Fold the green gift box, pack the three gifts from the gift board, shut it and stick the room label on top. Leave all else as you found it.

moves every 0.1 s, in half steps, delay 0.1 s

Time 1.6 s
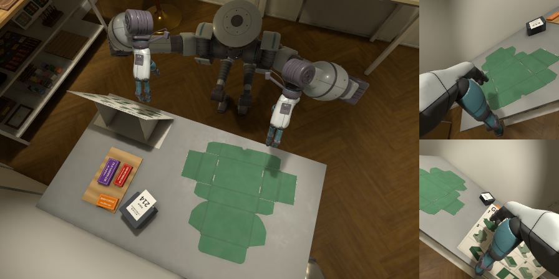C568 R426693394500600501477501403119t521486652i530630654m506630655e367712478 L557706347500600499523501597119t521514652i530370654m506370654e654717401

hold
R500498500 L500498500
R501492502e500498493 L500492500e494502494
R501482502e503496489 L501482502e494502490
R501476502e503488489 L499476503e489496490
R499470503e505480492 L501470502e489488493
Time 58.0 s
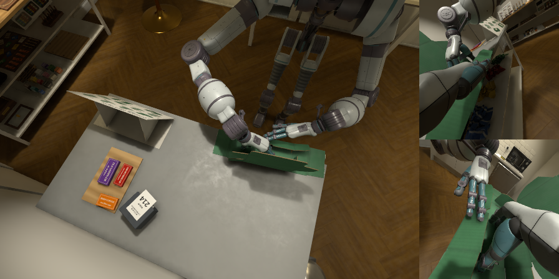C568 R546757340501600498593498464110t519492653i530622655m504623654e471705447 L586765357478597494596523517038t572372592i537323619m511303616e706765423

Lm486507508
Lm485508510
Lm484509510
Lm484510511
L500512488507492491500m484511512
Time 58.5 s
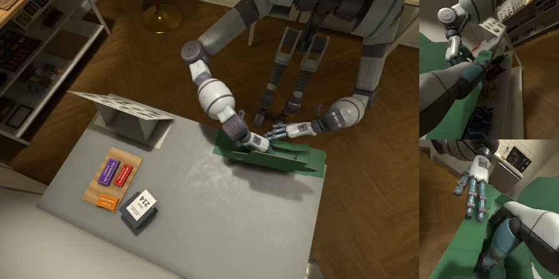C568 R546757340501600498593498464110t519492653i530622655m504623654e471705447 L586764358478597494596523516038t572372592i537323619m509305618e706765422

L502514487m484511512
Lm485512513
Lm485513514
L503514489m485515515
Lm485516516
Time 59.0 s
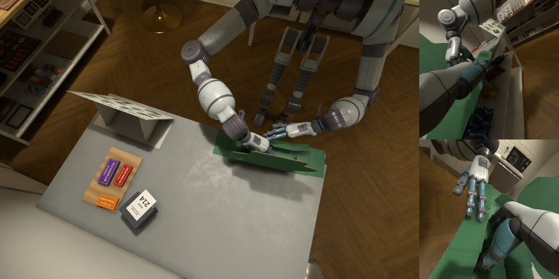C568 R546757340501600498593498464110t519492653i530622655m504623654e471705447 L585764357477597493596524515037t572372592i537323619m507306620e706765422

Lm485517516
Lm485517517
Lm485517517
Lm486518517
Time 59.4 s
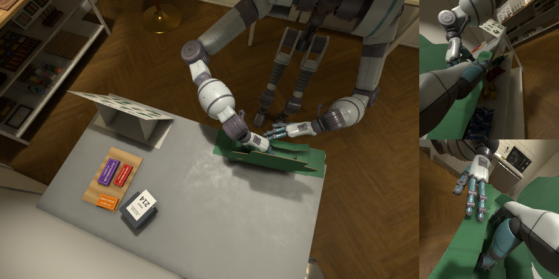C568 R546757340501600498593498464110t519492653i530622655m504623654e471705447 L585764358477597493596524515036t572372592i537323619m506307622e706765422

Lm486518517
Lm486518517
Lm486519517
Lm486520518
hold
Lm486520518
Lm487521518
hold
Lm487521519
Lm487521519
hold
Lm487522519
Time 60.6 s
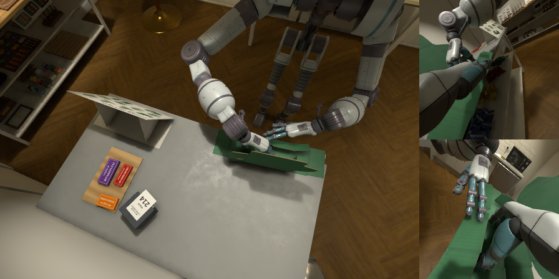C568 R546757340501600498593498464110t519492653i530622655m504623654e471705447 L585763358476597493596525515035t572372592i537323619m506310625e706765422

hold
hold
Lm487523519
hold
Lm487523519
hold
hold
Lm487523520
hold
Lm488523520
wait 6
Lm488524520
hold
hold
Lm488524520
hold
Rt503503501
hold
hold
Lm488524521
Ri500499500
Rt503504501
Lm488524520
Rt503503501 Lm488523520
Ri500501500
Rt503502501
Rt503502500 Lm488523519
Rt503503500 Lm488522519
Rt503505501i500498500m502498501
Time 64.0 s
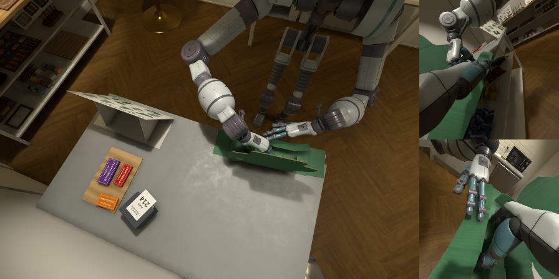C568 R546757340501600498593498464110t518492653i530622655m504623654e471705447 L585763358476597493596525515035t572372592i537323619m506310626e706765422

Rt503504501i500499500 L509518492m488523519
R501520502m502499501 L511500514508490493500
R501518502t503503501i500501500 L513484541507490500500e505510536
Ri500501500 L514500566504492511500m493519514e523514586
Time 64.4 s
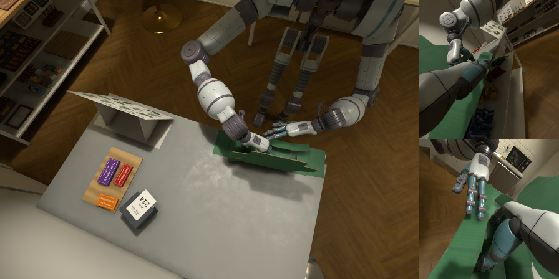C568 R546757340501600498593498464110t519492653i530621655m505623654e471705447 L586761360474596493595527516030t572372592i537323619m500320635e707765426

Rt502503501i500501500 L518524578501496521500m497514509e546508619
Rt502503501 L552530555501506513500m498506504e580482583
L588524519502516499500m506491495e602456523
L608516489502520492500m509482488e609438484
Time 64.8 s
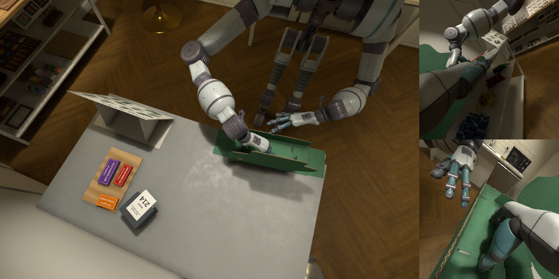C568 R546756340501600498593498464110t519492653i530622655m505623654e471705447 L593764373464593493592537514022t572372592i537323619m495336646e722762442

Rt503502501 L611516478502522492500m510483487e601436475
Ri500501500 L606514471503522493500m506489490e589436470
L604512464502522492500m503491491e575438469
L605510458502522492500m501494493e564440467
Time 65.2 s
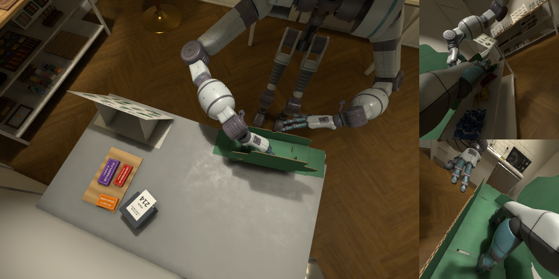C568 R546757340502600498593498465111t519492653i530623655m505623654e471705447 L615766369468595498595532499032t572372592i537323619m506315631e741749437

Rt502504501i500498500 L601512454502522492500e552448467
Rt502505501i500497500m500499500 L579514441503516493500
Rt502506501 L553512429501510495500
Rt502505501 L529508427
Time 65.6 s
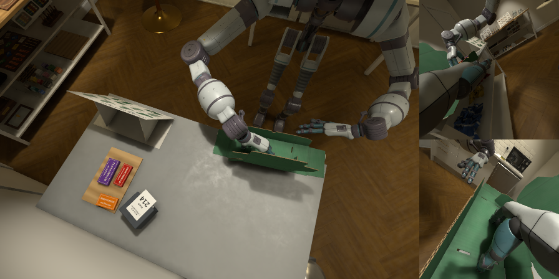C568 R546757340501600498593498464109t519492653i530620655m505623654e471705447 L634768358471596503595529487035t572372592i537323619m506311626e748742429

Rt502504501i500501500 L509502429
Rt502503501m501499501 L489494434
Ri500502500 L473490439
L457490451
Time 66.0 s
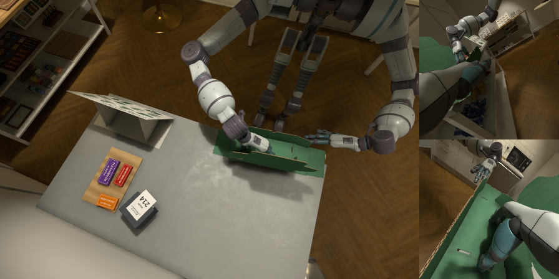C568 R546757340501600499593498465110t519492653i530621655m505623654e471705447 L634768344473596504595528485034t572372592i537323619m509312627e742742418

Rt502502501m501500501 L446490460m496499499
L438494470
L435498476
Rt502503501 L433502482m498498498
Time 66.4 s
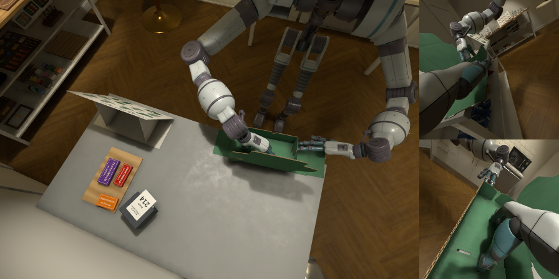C568 R546757340502600499593498464110t519492653i530623655m505623654e471706447 L623766337473596504595527485034t572372592i537323619m506311627e732745408

Rt502504501i500499500m500499501 L436504487i500500501
Rt502505501i500498500 L447510513m501500500
Rt502506501 L461510537i501500500
Rt502505501 L481508535i501499499e495514524
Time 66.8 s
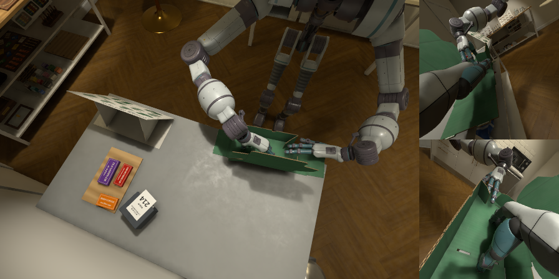C568 R546757340502600499593498465110t519492653i530621655m506623654e471705447 L611767337473596504595527486035t572372592i537323620m505310625e726748406

Rt502504501 Li501499499e497508514
Rt502503501i500501500m501499501
hold
Rt502503501i500501500 L499504498
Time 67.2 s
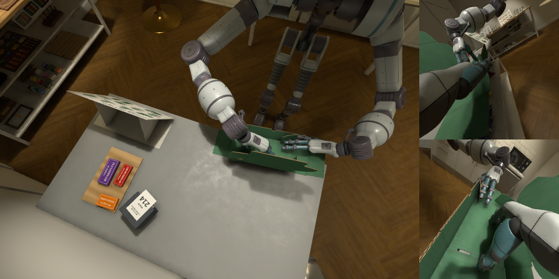C568 R546757340502600499594498465110t519492653i530621655m505623654e471705447 L609767340473596503595527486035t572372592i537322619m506310626e725749407

Rt502502501i500501500 Li501500499
L498504501
L500504500
Rt502505501i500498501 L500504500
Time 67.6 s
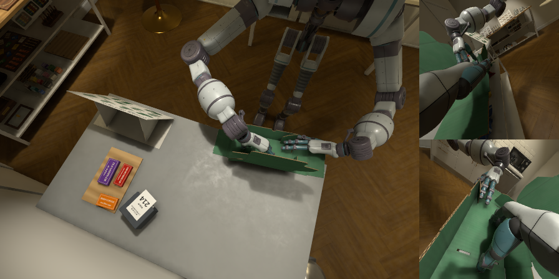C568 R546757340502600498593498464110t519492653i530622655m506623654e471705447 L609768340473596503595528486035t572372592i537322618m506310626e725749408

Rt502508502i500496501m500498501 Li501501501
Rt502509502i500496501
Li501501502
L497502490500502500500i501502502
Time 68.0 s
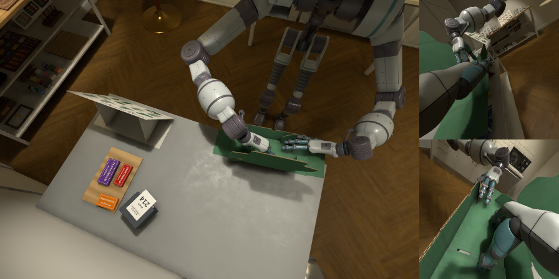C568 R546756340502600498593498465108t519493653i530619656m505623654e471705447 L609768340473596503595528486035t572372592i538322618m506310626e725749408

L493502476500504500500i501501502
R497518495502502499500 L491502466500506500500i501501501
R493518484502506499500 L491502461500508500500t499499500
R489518474502510499500e504498491 L491502461502508499500t499499500
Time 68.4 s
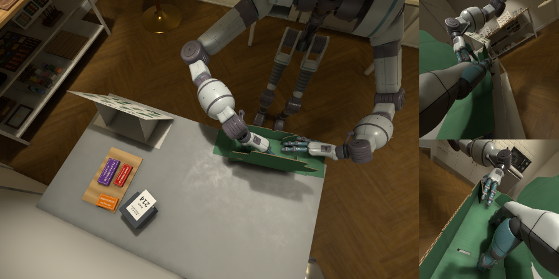C568 R545756340502600499593498464107t521493654i530619656m506623654e471705446 L608768336472596504594528483035t573372592i538323620m506310626e721749403

R486518469502512499500 L490502459502506499500
R490518480500510500500 L494502474500506500500t501500500i500499499
R500518507500508500500 L501502497499506498500t499500500
R507518528500508500500 L509502515499506498500
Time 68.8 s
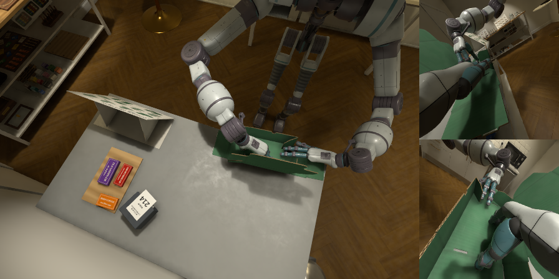C568 R544756336501600499590498457107t523494654i530618656m507623654e471704446 L607768330473596506593528478035t574372591i538323620m506310626e718748398

R512518539500508500500 L511502522500506500500t496499500
R515518545502508499500 L512502523500506500500t498499500
R515518545502506499500t505507501i500499500 L511500522500506500500t501500500i499500500
R511518533502504499500m501496500 L509500515500506500500
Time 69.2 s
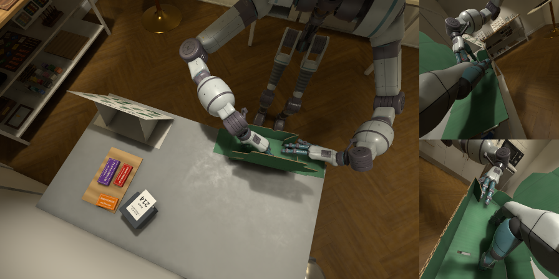C568 R546756343501600498588498453106t516495654i530618656m504624654e468705452 L609768334473596507593528474035t572372592i538323619m506310626e721747400

R507518519
Rt505506502 L501502502
R500518504502502496500t506503502i500501500m501498501 Li501500500
Rt506502501i500502500
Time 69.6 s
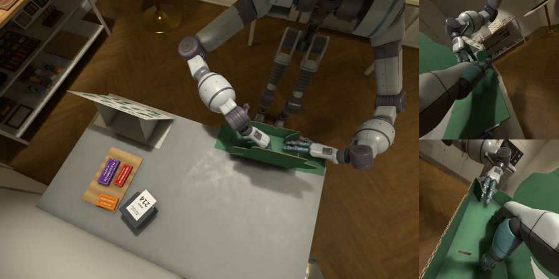C568 R547756346500600498588499452104t516495653i529618656m505623654e468705454 L610768336473596507592528472035t574372592i537323619m506310626e722747401

Rt506501500i500503499m501499500
Rt506503501i500500499 Li501500500
Rt506504501i500499500m501498500 L499500498
Rt506503501m501499501 Lt499500500i501500500
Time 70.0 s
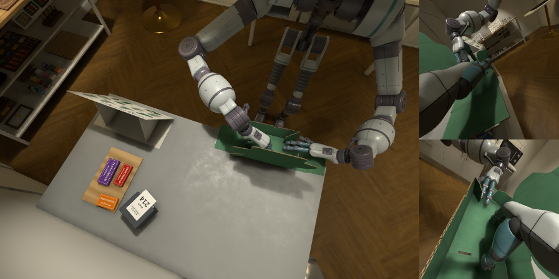C568 R547756346501600499587499452106t516495653i529620655m505623654e468704453 L610768336473596508592528472035t574372592i537323619m506310626e722747400

Rt506502501i500501500
Rt506501501i500502500 L499500498t498500500
Rt506500501
Rt506499500
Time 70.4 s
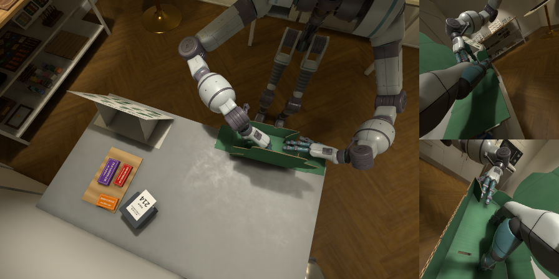C568 R547756346501600498587499451107t516495653i529622655m505623654e468705454 L610768336473596507592528472035t572372592i538323619m506310626e722747400

R501518506
Rt506501501
Rt506501501 L497500495500498500500
R499518503t506500501 L495500491500496500500
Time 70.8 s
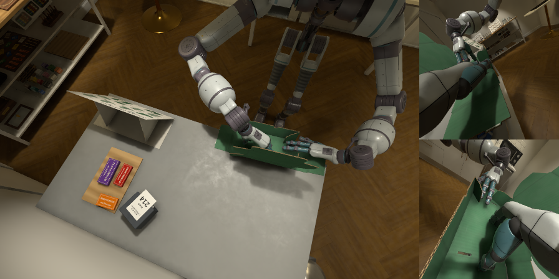C568 R547756346501600498587498451107t516494653i529622655m505622654e468705454 L610768336473596507592528473035t572372592i538323619m506310626e722747400

R495518491502504499500m501500500 L493500488500496500500
R489518481502506499500 L493502488500494500500
R485518471502508499500t504501501 L495502487
R485518471502510499500 L496502489500496500500
